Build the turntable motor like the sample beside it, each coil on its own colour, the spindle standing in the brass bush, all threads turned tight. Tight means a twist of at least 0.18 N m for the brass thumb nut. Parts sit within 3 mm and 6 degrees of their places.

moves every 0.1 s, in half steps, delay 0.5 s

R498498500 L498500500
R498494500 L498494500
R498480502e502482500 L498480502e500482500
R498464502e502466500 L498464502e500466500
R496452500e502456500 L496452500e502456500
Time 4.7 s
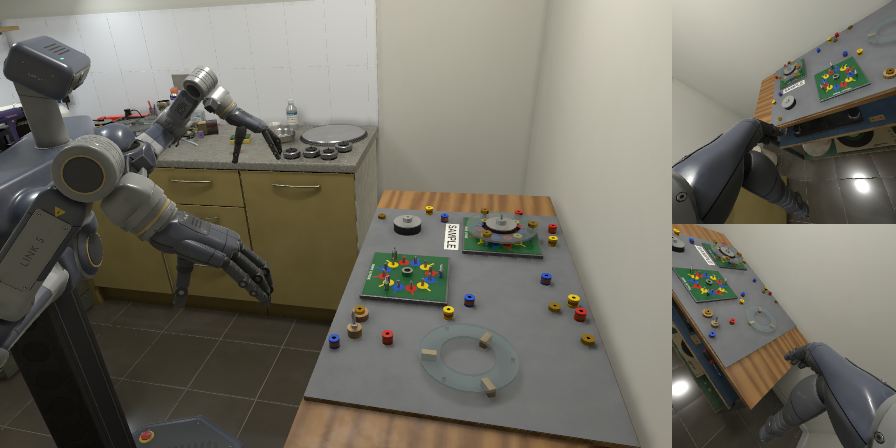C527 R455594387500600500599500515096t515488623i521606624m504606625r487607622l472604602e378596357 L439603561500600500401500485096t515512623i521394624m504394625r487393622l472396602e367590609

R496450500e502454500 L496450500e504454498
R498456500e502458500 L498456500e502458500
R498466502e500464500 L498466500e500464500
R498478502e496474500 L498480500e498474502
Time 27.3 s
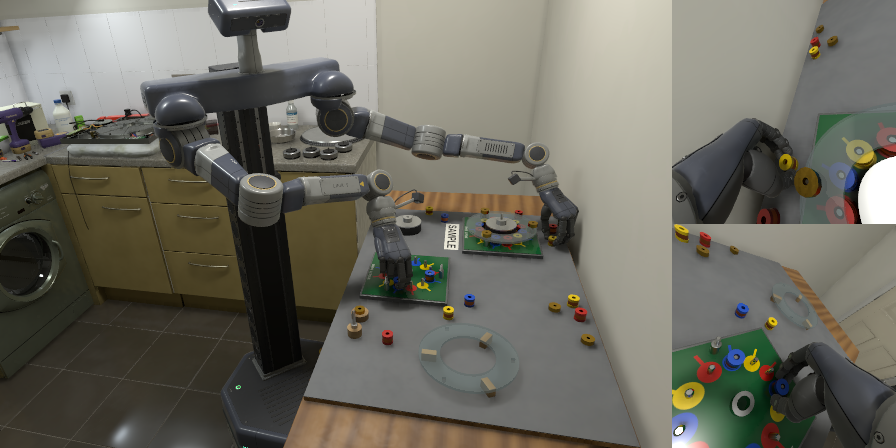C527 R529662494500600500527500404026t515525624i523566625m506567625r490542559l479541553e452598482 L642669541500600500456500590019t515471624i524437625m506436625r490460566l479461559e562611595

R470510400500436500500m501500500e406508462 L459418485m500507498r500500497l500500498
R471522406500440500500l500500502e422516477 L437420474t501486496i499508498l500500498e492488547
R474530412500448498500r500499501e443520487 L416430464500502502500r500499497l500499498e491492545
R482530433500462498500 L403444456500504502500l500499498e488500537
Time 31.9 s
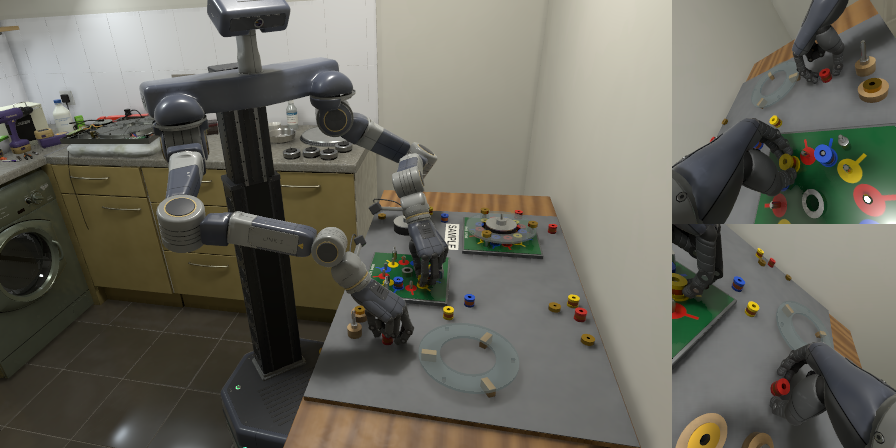C527 R517669450500600500593500463034t515523624i523572626m506571625r490540566l479539560e416603464 L543665494500600500468500595017t515469624i524438625m506437626r490458559l479459553e554626595

Rt500508501i500493500m500494500 Lt500496499i499502499m500501499r500500499
R498498502500504500500t500509501 L498500500500502500500t500500501i500501500m500500501r500500501l500501501
Rt500504500i500493499m500494499 L498500500500504500500t500502500i500499500m500498500l500501501
R498498502500504500500t500501499i500497499m500499499 L498500502500506500500t500503500i500497500m500497500
R498498500500504500500t500505498i500496499m500497499r500500499l500500499 L500488502t500504500i500496500m500496500
R498498502498504500500t500503500i500498500m500497500r500500501l501500500 L500466504t500508500i500491500m500492500r500500502l501500501e515478494
R498498502498506500500t500503500i500499500m500499500r500501500 L512446516t500510500i500489500m500490500r500501504l501502503
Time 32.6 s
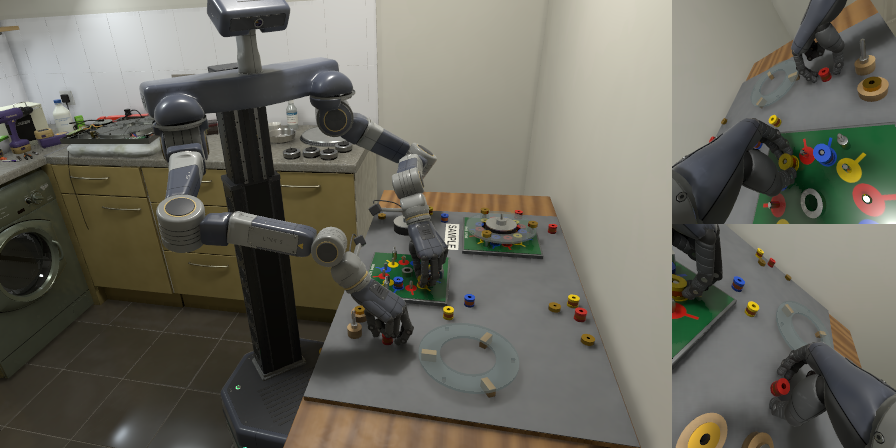C527 R517669449500600500593500463029t515525625i523568626m506569626r490540566l479539560e416603464 L543665494500600500469500595017t516469624i524438625m506437625r490458557l478459552e554626595

R498498502500506498500t501507498i500497499m500497499r500500498l500500498 L534432536r500501504
R497486506t501512496i499495498m500495498r500500497l500500497 L555434559t500505500r500501504l501502503
R499462512500500500500t501512496r500500497e501476494 L570448575500498500500r500501503l500500502
R500438532t501512496i499493498m499493497r500500497l501501497e499464492 L577460584r500500502
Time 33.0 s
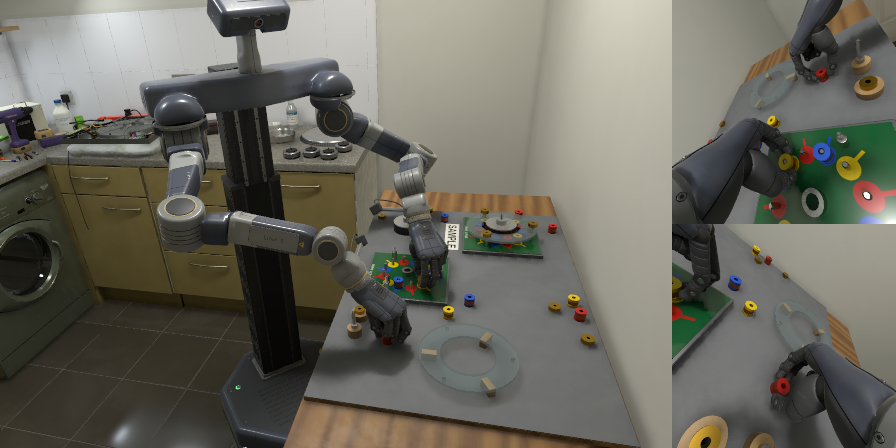C527 R517669449500600500591500459019t515530624i523563625m506565625r490540565l478539559e416603464 L543663494499600500472500596024t515473624i524434625m506433625r490458559l478460553e556623595

R502426565500496500500r500500497e503460492 L580470586r500500502l500500501
R503432595i499492498m500492497r500500497l501501498e509462495 L582478586l501500502
R504450613500496500500t501513496r500500497l500500498 L582486586
R505472624l500500498 L584490585l500499501e472488549
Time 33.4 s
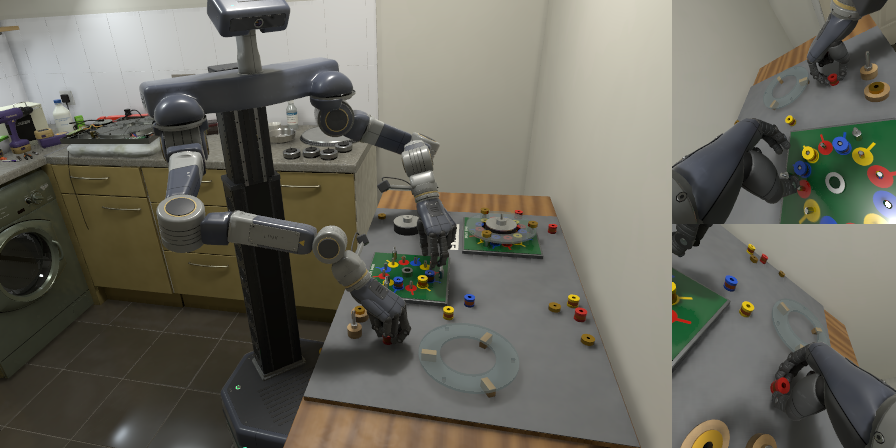C527 R517667450500600500590500457016t516532623i523562625m507564625r490540564l479539557e416601464 L553650504500600499471500596043t515482624i524424625m506424625r490459564l479462557e557616607

R505492626502496500500t501514496r500501497l500500498 L584494585502498498500e475490539
R503510625l500501498 L582498586e478492532
R504526621500496502500 L582500586e483494524
R502532601500496500500 L582502586e490494515
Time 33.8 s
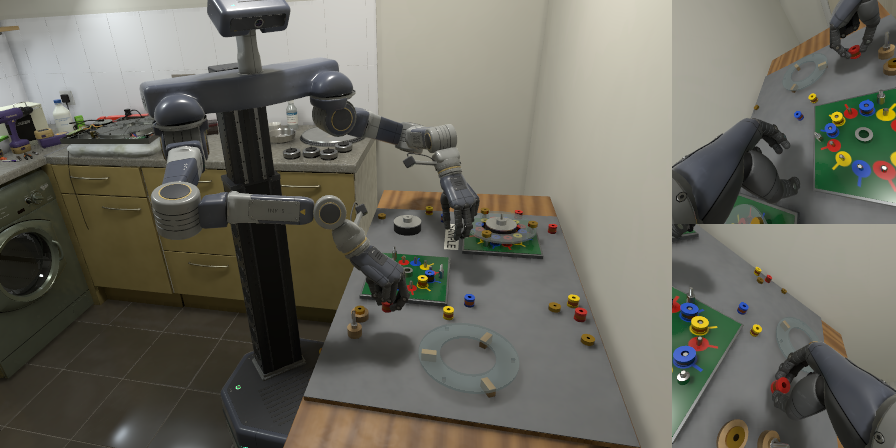C527 R518652466500600499591499459015t516532623i523561625m506563624r490540560l479540554e417593463 L571644523500600499471501596043t515483624i524424625m506424625r490459566l479462559e550613624

R502534571r499501499l500501499 L582506586e495496507
R499524538502498500500 L580510584e502494502
R496510514 L580514584e508490497
L580518584e515488490
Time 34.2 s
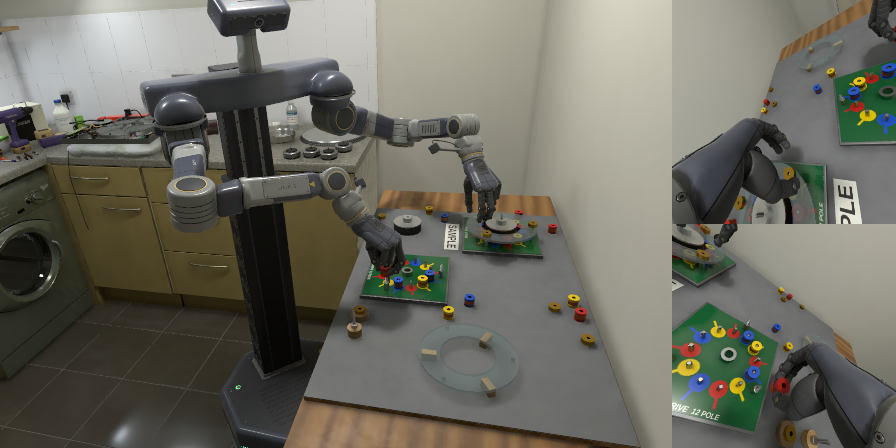C527 R520652494500600500592500461015t516532623i523561625m507563624r490541557l479541552e428594466 L590643542500600500470500595044t515483624i524424625m506424625r490459566l478461559e545612632

R498498502 L579524584500498500500e522488481
L579530582e527488473
L575536580e533486464
L555542561e531490463
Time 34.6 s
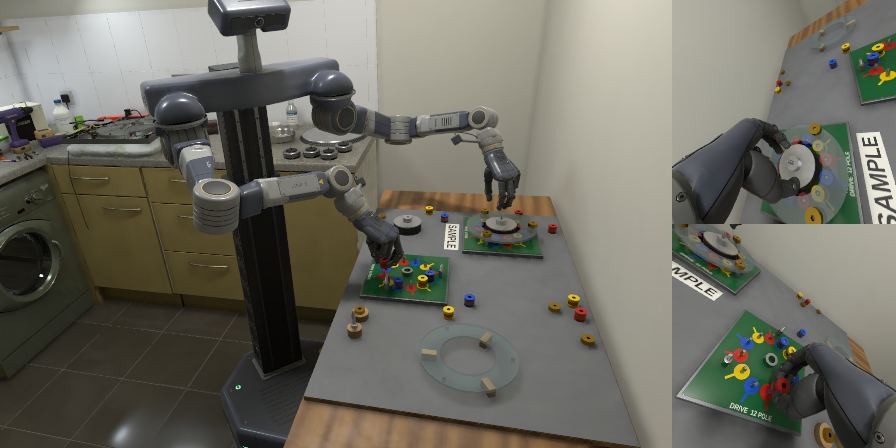C527 R521658507500600500593500463015t516532624i523561625m507563624r490542556l478542551e433598469 L609645561500600500470500595044t515483624i524424625m506424625r490459566l478461559e545610633

L526546531
L507536511502498498500
L498514504
hold
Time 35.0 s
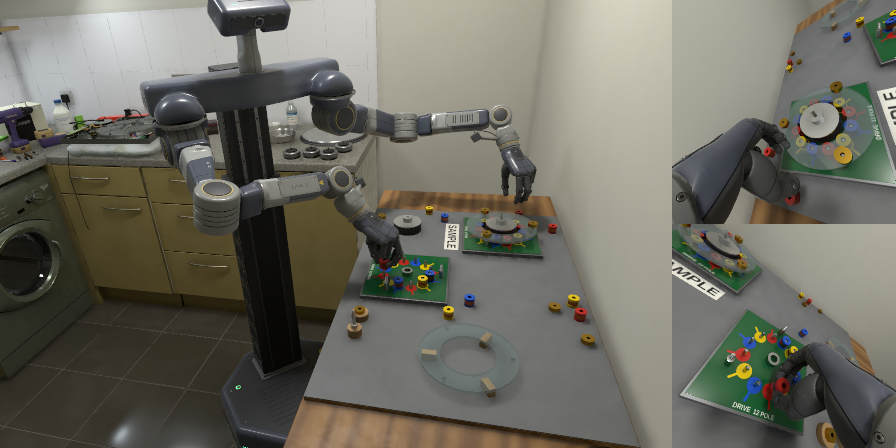C527 R521658507500600500593500463015t516532624i523561625m507563624r490542556l478542551e433598469 L625650577499600499469500595044t515483624i524424625m506424625r490459566l478461559e549608629

hold
hold
hold
hold
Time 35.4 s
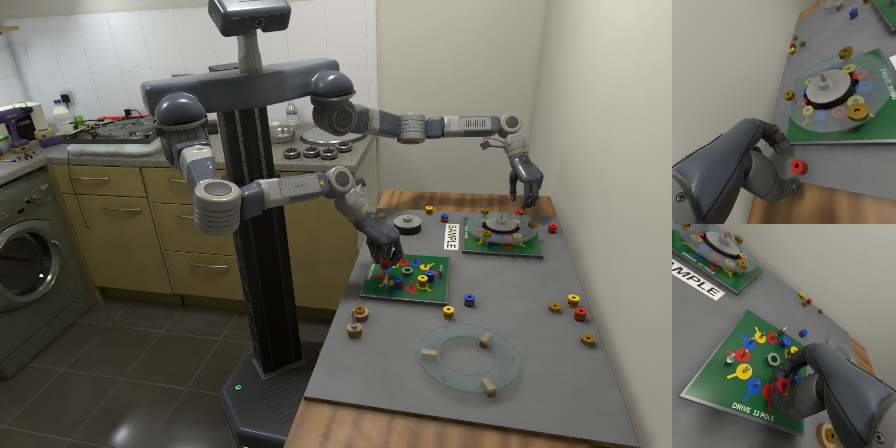C527 R521658507500600500593500463015t516532624i523561625m507563624r490542556l478542551e433598469 L633660585499600500468500595044t515483624i524424625m506424625r490459566l478461559e553608623

hold
hold
hold
L496498500
hold
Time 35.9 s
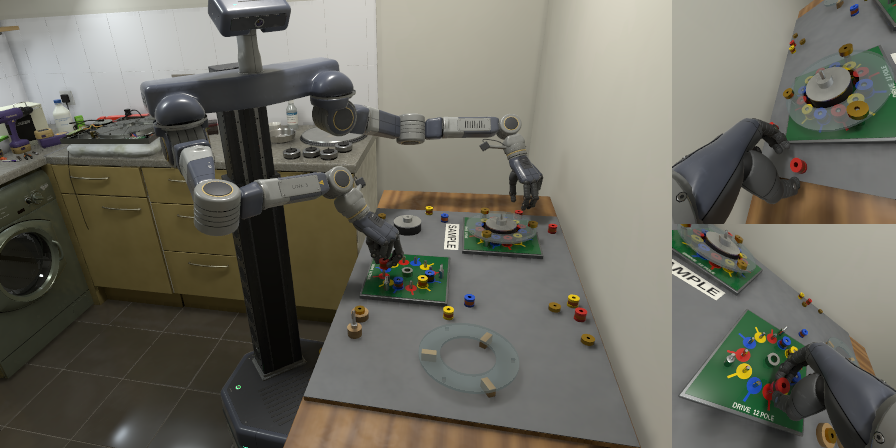C527 R521658507500600500593500463015t516532624i523561625m507563624r490542556l478542551e433598469 L633660585500600500468500595044t515483624i524424625m506424625r490459566l478461559e553608624

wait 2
R496504500 L496514500t500498500i500501500m500501500
R496510500 L496532498t500492499i500504499m500503499r500500499l501500499
R496518500 L496536498t500498500i500501500m500501500r500501500l501500500
R498522502 L496530500t500493499i500504500m500504499r500500499l500500499
R498524502 L496518502t500500501i500502501m500502501r500500501l500500501
R496522502 Lt500496500i500502500m500502500r500500499l500500501
